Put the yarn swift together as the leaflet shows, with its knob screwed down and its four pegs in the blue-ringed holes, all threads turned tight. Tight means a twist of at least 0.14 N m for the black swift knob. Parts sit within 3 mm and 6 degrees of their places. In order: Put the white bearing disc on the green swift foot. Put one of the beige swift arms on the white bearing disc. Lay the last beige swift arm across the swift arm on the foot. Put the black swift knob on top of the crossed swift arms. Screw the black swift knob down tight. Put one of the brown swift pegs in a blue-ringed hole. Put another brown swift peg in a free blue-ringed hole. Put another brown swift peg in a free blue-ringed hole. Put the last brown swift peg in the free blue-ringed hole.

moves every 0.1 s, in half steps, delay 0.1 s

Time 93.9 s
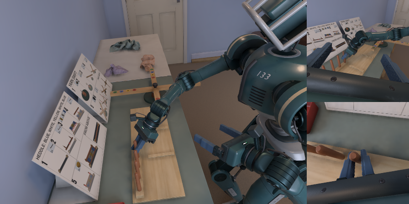C535 R458683417444578470453500588014e524648498 L528622375439507579578524558110e608677335

R496442509500502500500
R494434522500506500500
R487432549500508500500
R480436575500510500500
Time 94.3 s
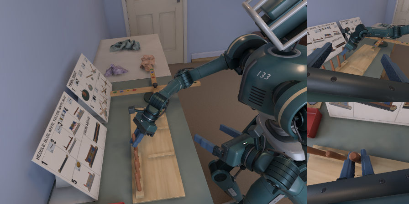C535 R457674418444578471454500589014e522644500 L528622375439507579578524558110e608677335

R475448592500512500500
R472460601500512500500
R471470605500512500500
R469474606500512500500
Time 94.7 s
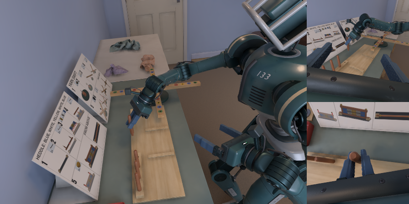C535 R453661437441577476462500592014e523639511 L528622375439507579578524558110e608677335

R470478608500512500500
R470480608500512500500
R470484610500514500500
R470486610502514500500
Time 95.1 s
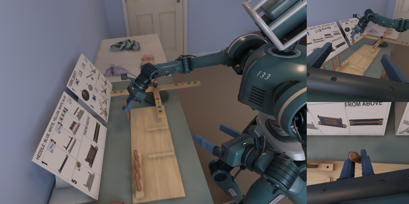C535 R447655459440577480469500595014e527636524 L528622375439507579578524558110e608677335

R470490610502512500500
R470492610500512500500
R470496610500512500500
R470500610500512500500
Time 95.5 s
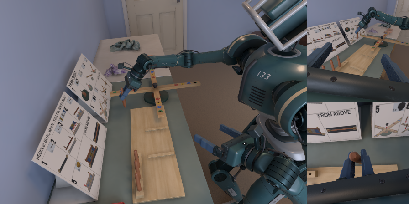C535 R441653482438577486478500598014e532633533 L528622375439507579578524558110e608677335

R470504610500512502500
R470506610500512502500
R470510610500512502500
R470514608500512500500
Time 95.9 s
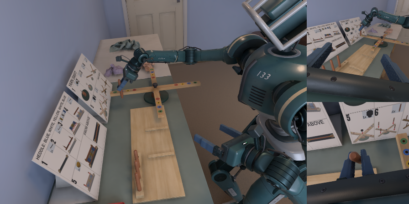C535 R435654505437577491487500599014e536631539 L528622375439507579578524558110e608677335

R472522601500512500500
R475528590500512500500
R484534564
R492532534502504502500
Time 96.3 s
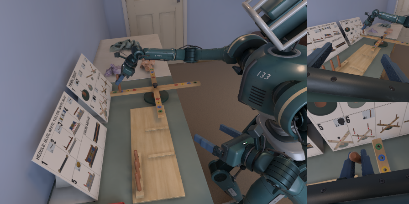C535 R430658526437577496495500600014e537630540 L528622375439507579578524558110e608677335

R496520513
R498508502500502500500
hold
hold
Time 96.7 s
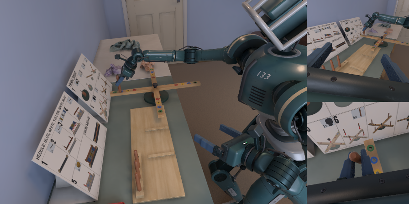C535 R428662531436577498497500600014e537631540 L528622375439507579578524558110e608677335

R501502514
R500504531
R500506543
R500506541
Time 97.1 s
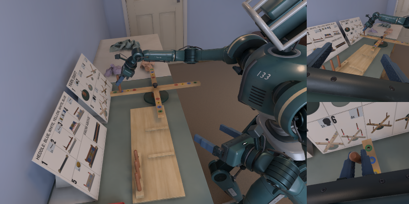C535 R429663534436577498497500600014e538631540 L528622375439507579578524558110e608677335

R500508531
R499512518
R500516508
R498516500
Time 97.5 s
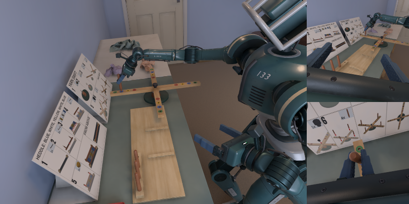C535 R429665540436577498497500600014e538631541 L528622375439507579578524558110e608677335

R500514498
R504510499
R502510502
R498510500
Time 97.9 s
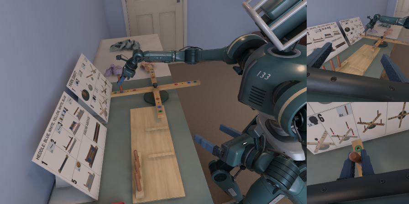C535 R429668540436577498497500600014e538632541 L528622375439507579578524558110e608677335

R498510498
R502508500
R502508500
R500506500
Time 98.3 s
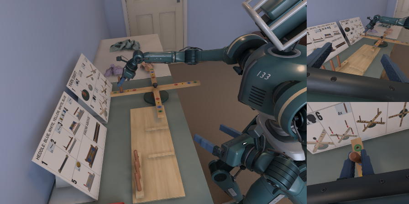C535 R428669540436577498497500600014e538633540 L528622375439507579578524558110e608677335

hold
hold
hold
R500500500500500500518
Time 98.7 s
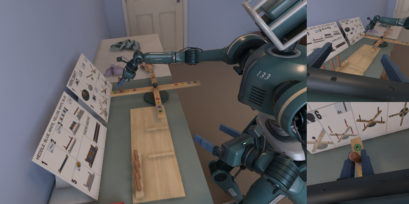C535 R429670540436577498497500600014e538633540 L528622375439507579578524558110e608677335

hold
hold
hold
hold
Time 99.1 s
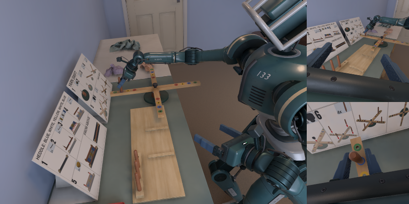C535 R429670540436577498497500600032e538633540 L528622375439507579578524558110e608677335

hold
hold
hold
hold
R510484500
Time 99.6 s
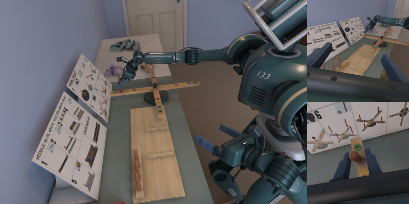C535 R429670540436577498497500600032e538633540 L528622375439507579578524558110e608677335

R521466502
R531452500500498500500
R535444493500496500500
R545434477500492500500
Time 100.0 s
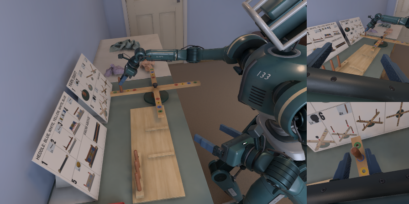C535 R431666541436577498497500600032e542631544 L528622375439507579578524558110e608677335

R551426458500490500500
R550436433500488500500
R544452410500488498500
R535472396500488498500
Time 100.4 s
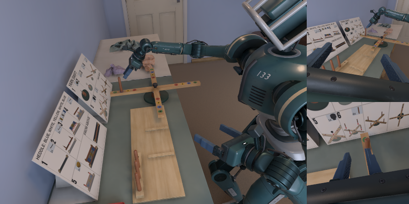C535 R442650532436577494490499600032e548627550 L528622375439507579578524558110e608677335

R528486389500488498500
R525494385500486498500
R523498386498486500500
R523500386498488500500
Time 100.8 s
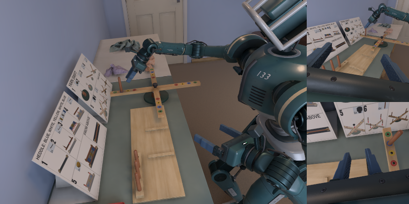C535 R448646510438577489482499598032e545628548 L528622375439507579578524558110e608677335

R525504385500488500500
R523504388500488500500
R523508388500488500500
R523512388500488498500
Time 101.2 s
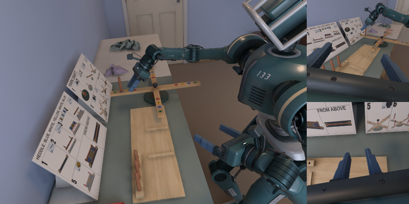C535 R452647489438577484474499597032e539631542 L528622375439507579578524558110e608677335

R523514388500486498500
R523516388500486500500
R524516390500488500500
R524520390500488500500
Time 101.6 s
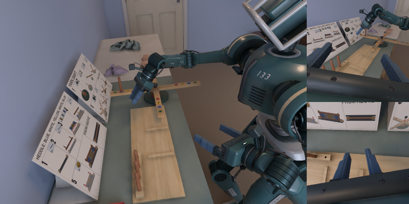C535 R457649465441578478465500594032e531634531 L528622375439507579578524558110e608677335

R524522390500488500500
R524526390498488500500
R524528390498488500500
R524532392500488500500
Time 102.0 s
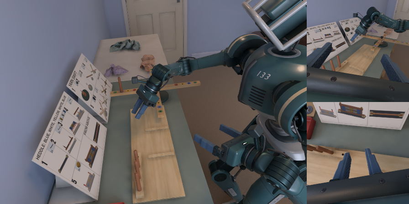C535 R461653442443578474458499591032e525638517 L528622375439507579578524558110e608677335

R520534394500488500500
R518538401500488500500
R514542412500490500500
R506540438500492500500
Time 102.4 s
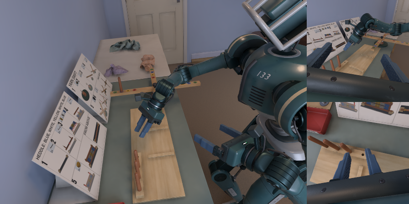C535 R466662417446578468449500586032e521641501 L528622375439507579578524558110e608677335

R501534461
R497520484
hold
hold
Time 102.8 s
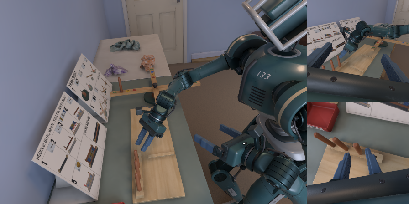C535 R466668408447578466446499584032e521643494 L528622375439507579578524558110e608677335

hold
hold
R493516495
R486532489
R479542486
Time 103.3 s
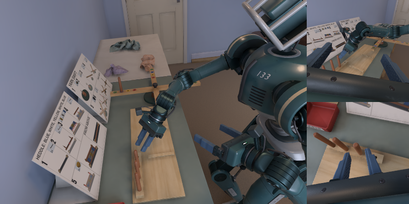C535 R466669407447578466446500584032e521644494 L528622375439507579578524558110e608677335

R477542486
R479538486
R483534487
R486526490
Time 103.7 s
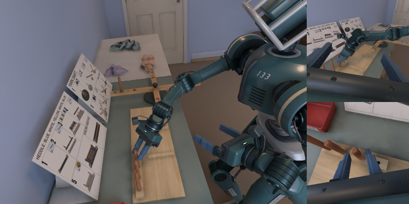C535 R461678404447578466446500584032e522646490 L528622375439507579578524558110e608677335

R491518494
R493510497
hold
R500500500
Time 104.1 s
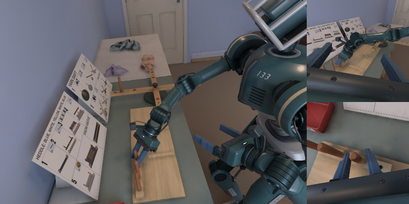C535 R459682403447578466446500584032e523647488 L528622375439507579578524558110e608677335

R500498500500500500468
hold
hold
hold
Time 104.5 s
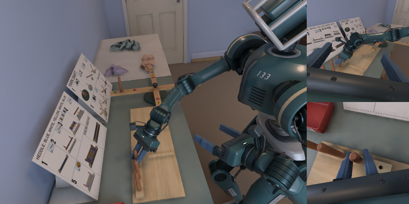C535 R459682403447578466446500584019e523647488 L528622375439507579578524558110e608677335

hold
hold
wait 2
R500482500
R501460504
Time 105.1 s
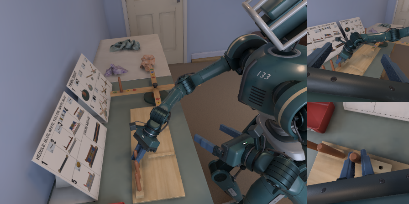C535 R459682403447578466446500584014e523647488 L528622375439507579578524558110e608677335

R501442516500502500500
R502438534500506500500
R502438563500512500500
R505444589500516500500
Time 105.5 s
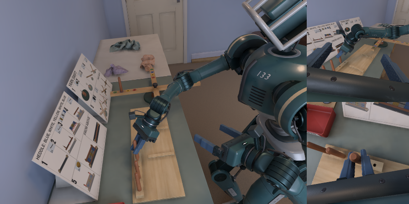C535 R460670408446577468449500586014e521643491 L528622375439507579578524558110e608677335

R504456605500518498500
R505466611500518498500
R506474615500518500500
R506480617500518500500
